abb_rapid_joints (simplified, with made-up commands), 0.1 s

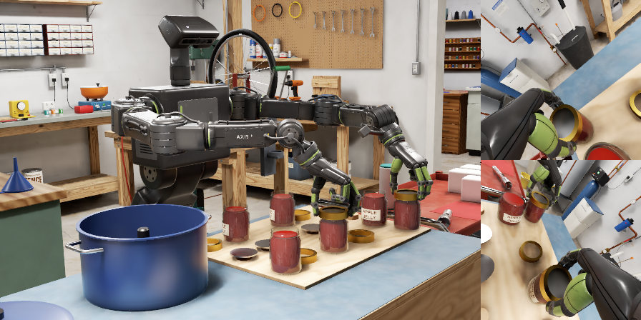R joints 86 22 -86 63 87 -54 -2, 648 -60 990, 0 0 -100, 74 67 0, 67, tips 14 5 125, 24 87 126, 6 87 126, -10 40 66, -21 39 59. L joints 85 31 -82 60 67 -59 29, 694 221 990, 0 -1 -100, -100 7 0, 67, tips 15 -5 124, 23 -88 125, 6 -86 126, -10 -41 66, -22 -39 59. Torso joints 443. Base. Camera 1518 -1282 1383, -68 71 -17, 72 69 -3
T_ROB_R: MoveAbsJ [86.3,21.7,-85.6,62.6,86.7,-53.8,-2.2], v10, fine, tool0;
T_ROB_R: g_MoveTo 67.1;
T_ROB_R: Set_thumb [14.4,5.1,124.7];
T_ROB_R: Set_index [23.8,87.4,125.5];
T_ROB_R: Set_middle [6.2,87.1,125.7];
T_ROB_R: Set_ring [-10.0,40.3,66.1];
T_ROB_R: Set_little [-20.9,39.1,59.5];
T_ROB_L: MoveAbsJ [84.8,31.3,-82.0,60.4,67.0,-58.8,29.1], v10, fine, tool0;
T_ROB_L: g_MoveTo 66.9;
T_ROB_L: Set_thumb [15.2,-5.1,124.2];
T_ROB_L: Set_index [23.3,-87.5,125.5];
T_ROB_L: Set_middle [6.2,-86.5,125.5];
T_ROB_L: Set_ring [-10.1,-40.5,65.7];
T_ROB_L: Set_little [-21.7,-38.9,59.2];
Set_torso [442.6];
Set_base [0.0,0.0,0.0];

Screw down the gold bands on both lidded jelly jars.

T_ROB_R: MoveAbsJ [89.8,22.0,-92.7,68.9,74.7,-53.2,27.1], v300, fine, tool0;
T_ROB_R: g_MoveTo 52.9;
T_ROB_R: Set_thumb [15.4,11.1,124.7];
T_ROB_R: Set_index [23.8,84.4,125.5];
T_ROB_R: Set_middle [6.1,85.1,124.7];
T_ROB_R: Set_ring [-10.0,40.3,64.1];
T_ROB_R: Set_little [-20.9,39.1,57.5];
T_ROB_L: MoveAbsJ [84.0,31.5,-80.4,58.4,71.5,-57.2,18.9], v80, fine, tool0;
T_ROB_L: g_MoveTo 52.7;
T_ROB_L: Set_thumb [15.3,-14.1,125.2];
T_ROB_L: Set_index [23.3,-86.5,126.5];
T_ROB_L: Set_middle [6.2,-86.5,124.5];
T_ROB_L: Set_ring [-10.1,-40.5,62.7];
T_ROB_L: Set_little [-20.7,-39.9,56.2];
Set_base [0.0,-0.2,0.0];
